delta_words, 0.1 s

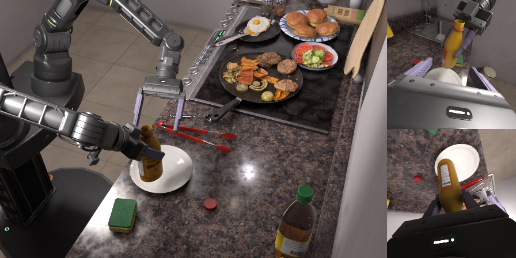R -124 887 826, 47 75 46, -70 0 72, 55. L -118 880 916, -17 48 -86, -98 0 19, 110. Camera 1065, -1 70 71, 100 1 0

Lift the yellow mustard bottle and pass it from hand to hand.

R left 4 away 5 ccw 1 close 2 L right 1 near 1 tipaway 0
